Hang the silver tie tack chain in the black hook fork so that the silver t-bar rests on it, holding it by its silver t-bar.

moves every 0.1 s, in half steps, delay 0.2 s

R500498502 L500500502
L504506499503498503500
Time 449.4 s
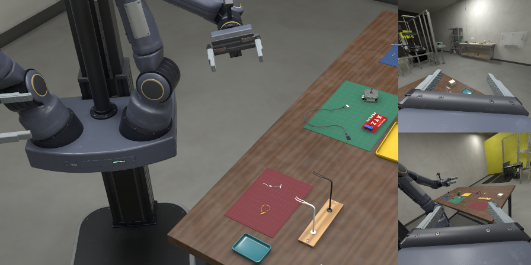C539 R389710526598507516514521403110e325671586 L513707562506507400401513495110e442665622

L512518491506496509493
L521534484512492514500
R500500502 L528548479515490519487
L529560476518488522500
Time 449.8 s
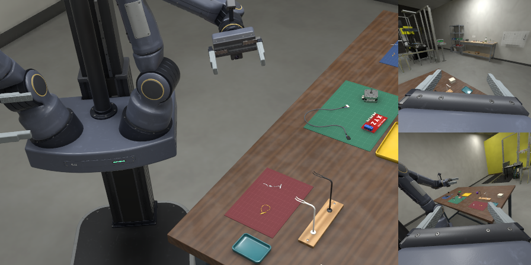C539 R389710526598507516514521403110e325671587 L516712559509514401401506492109e443664621

L531566476523484525489
L532568478523482525500
L528570481522482523493
L526574481524482521500
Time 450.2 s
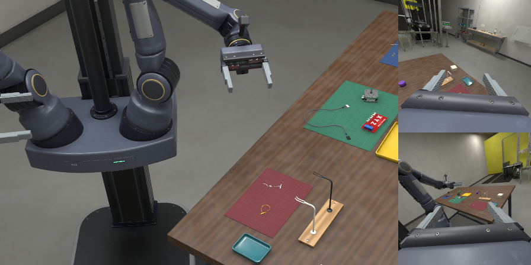C539 R389710526598507516514521403110e325671587 L522725554515529406402491482091e450663619

L523570484523482519493
L521572486524478521500e529498484
L520572489525478518492
L520574491525476516500
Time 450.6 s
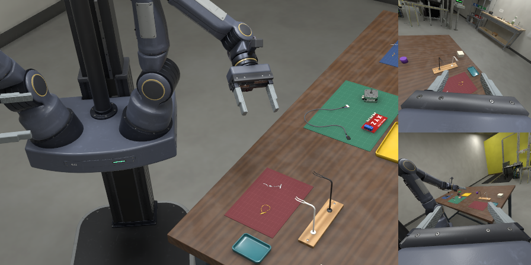C539 R389710526598507516514521403110e325671587 L528743550523551417409480463070e457663617

L517568494524476513491
L514568497524474513500
L514566497523472511491
L512562499522472507500
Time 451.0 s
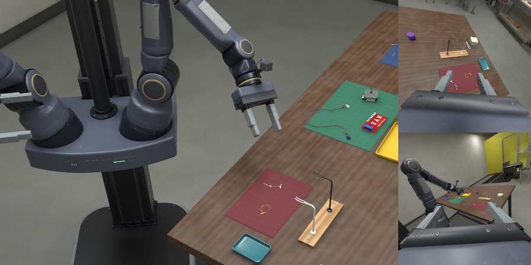C539 R389710526598507516514521403110e325671587 L532757548529566430419479446060e466663615

L511556501521470503489
L509546502518472499500
L506530500512478497500e540510502
L506520500507484496500e533510502
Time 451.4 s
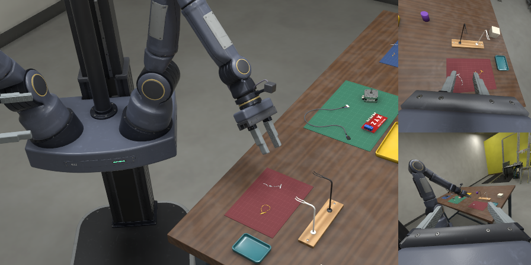C539 R389710526598507516514521403110e325671587 L534770547540576449433486427040e476665614

L506516499507484496489
L504520501509478494500
L506520499507472488500
L507522494504468484500
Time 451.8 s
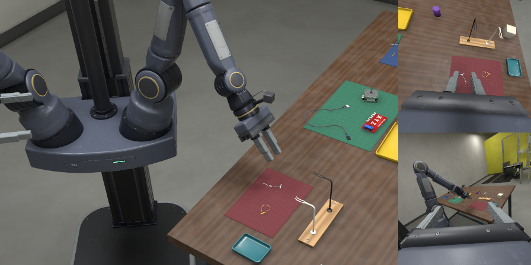C539 R389710526598507516514521403110e325671587 L535774547549578460444493417029e483667612

L508528490501468481500
L512542489498474482500
L516558488494482485500
L515558492496490491500
